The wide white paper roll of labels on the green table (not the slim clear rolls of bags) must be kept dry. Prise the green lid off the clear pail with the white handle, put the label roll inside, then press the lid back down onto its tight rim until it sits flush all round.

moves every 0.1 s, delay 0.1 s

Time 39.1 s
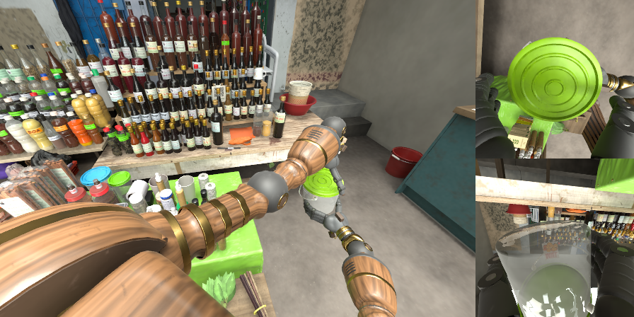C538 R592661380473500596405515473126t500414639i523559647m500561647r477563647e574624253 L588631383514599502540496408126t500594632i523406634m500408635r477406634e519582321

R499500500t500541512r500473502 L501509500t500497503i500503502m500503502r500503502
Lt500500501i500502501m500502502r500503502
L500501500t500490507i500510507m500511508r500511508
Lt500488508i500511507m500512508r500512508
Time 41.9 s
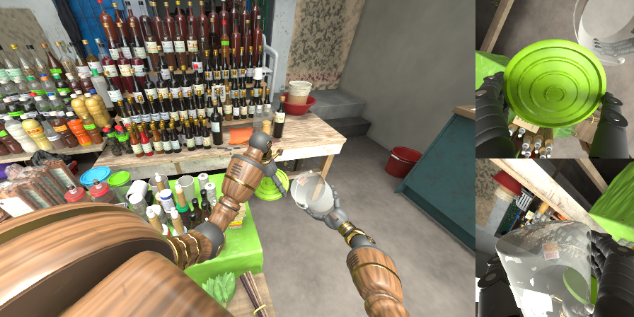C538 R590660382463506593436571470126t500414639i523559647m500561647r477563647e580617259 L530642386523596515559498420126t500584640i523420643m500416641r477420643e475627315

R499499502505497483500 L453529497494495511500
R499498502505496482500 L453528494492496512500
R500498502504496484500 L456526494492496511500
R500499501503497487500 L463523495493497509500
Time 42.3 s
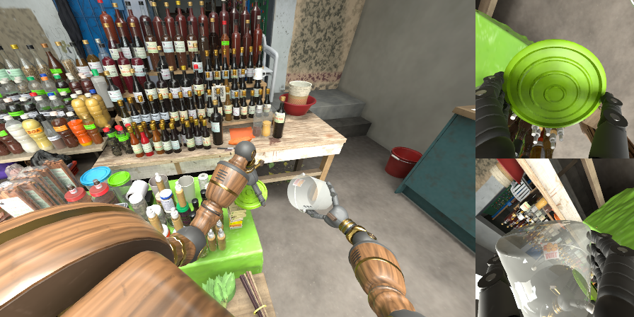C538 R590660383460509591458587473126t500414639i523559647m500561647r477563647e582613261 L509654384506600505565500424126t500584640i523420643m500416641r477420643e463630314

R499499500503498491500 L473518496495498507500
R500498499502499495500 L488508497497499503500
L498501499
L502500500t500477509i500511504r500512504
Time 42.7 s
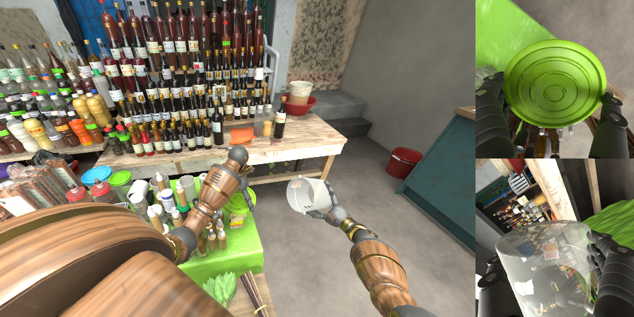C538 R590660383459510591467591475126t500414639i523559647m500561647r477563647e583612262 L502659383501600500566500425126t500584640i523420643m500416641r477420643e459630314

R501500499 L502500500
hold
hold
L500499500
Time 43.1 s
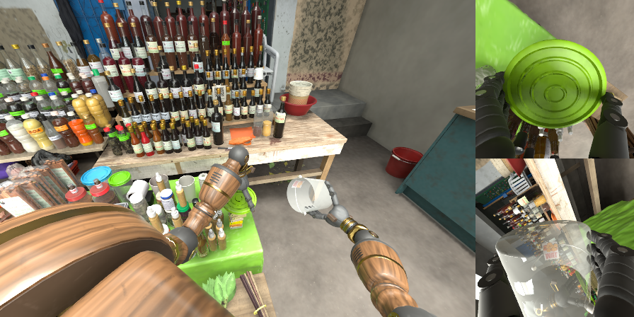C538 R591660383459510591466591475126t500414639i523559647m500561647r477563647e583612262 L503659383501600500566500425126t500585640i523420643m500417641r477421643e460631314

hold
L500503499500500501500
R499499500 L499509498
L500514499500500501500
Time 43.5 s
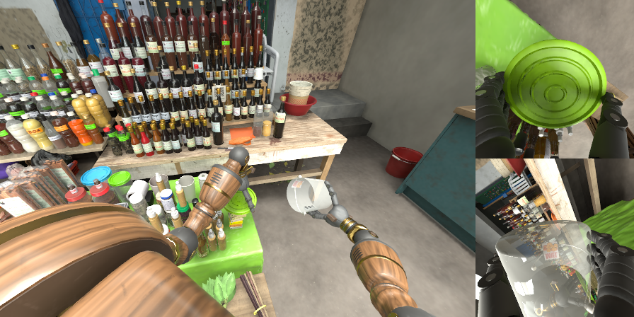C538 R590660383459510591466591475126t500414639i523559647m500561647r477563647e582612262 L503661382500600500566500425126t500585640i523421643m500417641r477421643e460631313

R500499500 L500515499t500480508i500508504m500512505r500509504
L500510499t500492504i500503502m500505503r500504502
R500498501 L499504500t500501500i500500499m500499500r500499500
R499499500 Lt500502499i500499499m500498499r500499499
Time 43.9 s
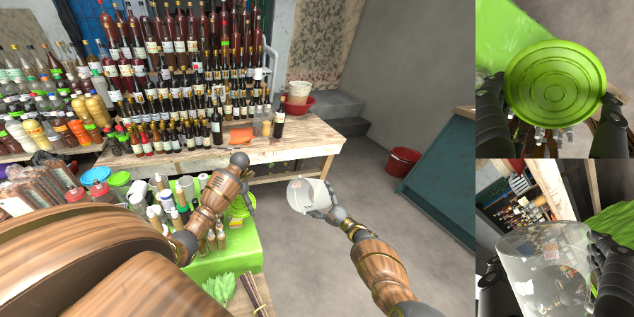C538 R590660383459510591466591475126t500414639i523559647m500561647r477563647e583610263 L503666383499600500566500425126t500586639i523419642m500415641r477420643e460632312

R499500499 Lt500502498i500497498m500497498r500497498
Lt500503497i500496497m500496497r500496497
Lt500510492i500487492m500491493r500488492
Lt500509493i500490494m500493494
